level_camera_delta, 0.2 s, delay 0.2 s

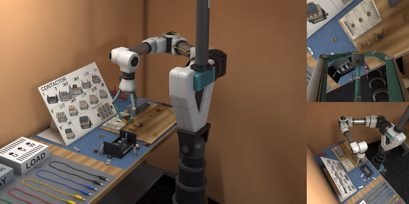R -105 960 1880, -2 100 -3, 100 2 -5, 45, tips 0 -29 199, 25 14 199, -25 15 199. Base. Camera 1886, 1 42 91, 100 -2 0

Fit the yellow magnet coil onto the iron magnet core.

R471512397504456500485t500510498i486491496m513492497 B500500500
